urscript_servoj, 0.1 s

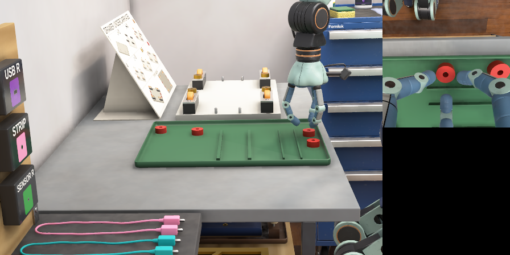R joints -39 11 134 -16 28 -13, 242 216 804, 1 0 -100, 41 91 1, 33, tips 0 -25 146, 21 13 146, -21 12 146. Torso joints 159. Base. Camera 217 1754 1238, 19 -94 -28, -98 -19 -4
servoj([-0.6858, 0.1850, 2.3309, -0.2709, 0.4801, -0.2283])
rq_move(195)
set_thumb([0.000, -0.025, 0.146])
set_index([0.021, 0.013, 0.146])
set_middle([-0.021, 0.012, 0.146])
set_torso([0.159])
set_base([0.000, 0.000, 0.0000])

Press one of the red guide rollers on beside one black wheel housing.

servoj([-0.6890, 0.1872, 2.3383, -0.2760, 0.4710, -0.2239])
rq_move(194)
set_thumb([0.000, -0.024, 0.147])
set_middle([-0.022, 0.012, 0.146])
